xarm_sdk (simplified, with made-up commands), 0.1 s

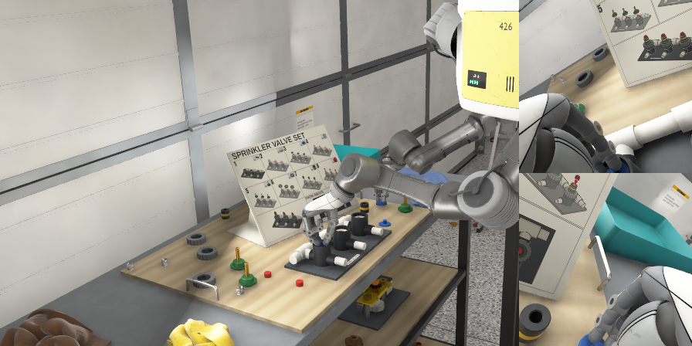R 108 -481 42, 0 0 -100, -8 -100 0, 2, tips 17 40 134, 26 59 136, 7 57 135, -11 44 64. L 489 -210 88, 0 0 -100, -72 69 0, 3, tips 17 -39 134, 25 -59 135, 6 -57 135, -11 -45 63. Base. Camera 1172 1059 741, -36 -88 -30, -91 40 -7
right.set_servo_cartesian([108.1, -481.4, 42.2, 179.9, 0.0, -4.6])
right.set_gripper_position(19)
right.move_thumb(16.8, 39.7, 134.1)
right.move_index(26.2, 59.4, 135.6)
right.move_middle(6.7, 57.2, 135.3)
right.move_ring(-10.6, 43.8, 64.2)
left.set_servo_cartesian([489.4, -209.9, 87.5, 179.9, -0.1, -133.7])
left.set_gripper_position(27)
left.move_thumb(16.6, -38.7, 134.1)
left.move_index(25.4, -59.0, 135.0)
left.move_middle(6.4, -57.3, 135.0)
left.move_ring(-10.8, -45.0, 63.1)
base.move(0.0, 0.0, 0.0)

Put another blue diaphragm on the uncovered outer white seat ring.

right.set_servo_cartesian([119.7, -471.9, 60.3, 179.9, 0.1, -6.6])
right.set_gripper_position(0)
right.move_thumb(16.9, 46.3, 131.9)
right.move_index(24.9, 54.9, 134.6)
right.move_middle(7.0, 54.7, 134.5)
right.move_ring(-10.6, 44.6, 62.6)
left.set_servo_cartesian([489.6, -210.1, 87.2, 179.9, -0.1, -133.7])
left.set_gripper_position(0)
left.move_thumb(14.6, -43.7, 133.1)
left.move_index(24.9, -56.9, 134.2)
left.move_middle(6.4, -55.6, 134.3)
left.move_ring(-10.8, -45.0, 63.2)
base.move(0.0, -0.1, 0.0)
